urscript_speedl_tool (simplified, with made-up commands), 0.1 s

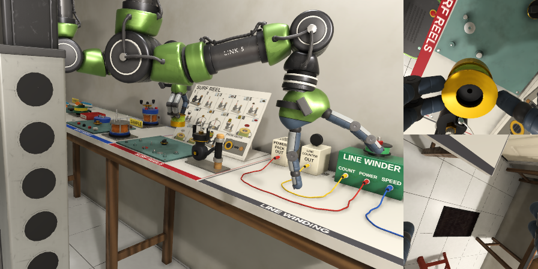R 250 154 539, 52 82 -24, 81 -56 -14, 126, tips 0 -75 146, 12 74 147, -12 74 147. L -75 186 1162, 0 100 -1, 34 1 94, 49, tips 0 33 132, 12 -33 133, -12 -32 133. Base. Camera 338, 1 21 98, 100 -7 0

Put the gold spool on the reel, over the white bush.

right: speedl(in_tool([0.000, 0.000, 0.000, 0.00, 0.00, 0.00]), a=5)
right: rq_move(0)
right: set_thumb([0.000, 0.000, 0.000])
right: set_index([0.000, 0.000, 0.000])
right: set_middle([0.000, 0.000, 0.000])
left: speedl(in_tool([-0.075, -0.020, -0.088, 0.00, 0.00, 0.00]), a=5)
left: rq_move(186)
left: set_thumb([0.000, 0.000, 0.000])
left: set_index([0.000, 0.000, 0.000])
left: set_middle([0.000, 0.000, 0.000])
set_base([0.000, 0.000, 0.00])
